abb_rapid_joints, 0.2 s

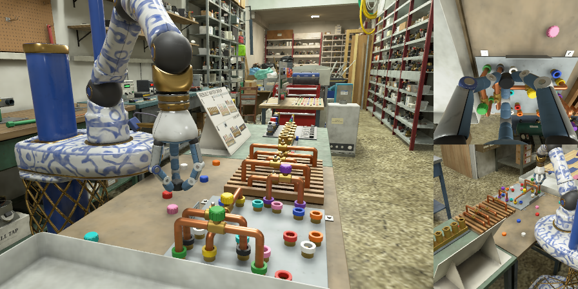R joints 28 40 -17 83 12 59 -108, 478 -336 114, 0 -1 -100, 49 87 0, 20, tips 0 -17 146, 17 10 146, -16 9 146. Torso joints 592. Base. Camera 734 -857 338, -30 92 -24, 95 31 -1
MoveAbsJ [27.8,40.1,-16.7,82.6,12.3,58.8,-107.5], vmax, fine, tool0;
g_MoveTo 20.3;
Set_thumb [0.0,-17.3,146.1];
Set_index [16.7,9.7,146.1];
Set_middle [-15.6,8.7,146.0];
Set_torso [591.7];
Set_base [0.0,0.0,0.0];

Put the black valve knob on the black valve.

MoveAbsJ [27.9,46.7,-15.9,67.3,12.5,67.2,-104.1], vmax, fine, tool0;
g_MoveTo 5.8;
Set_thumb [0.0,-2.6,139.2];
Set_index [-1.6,-1.1,136.3];
Set_middle [2.9,-1.8,135.5];
Set_base [-0.2,0.0,0.0];
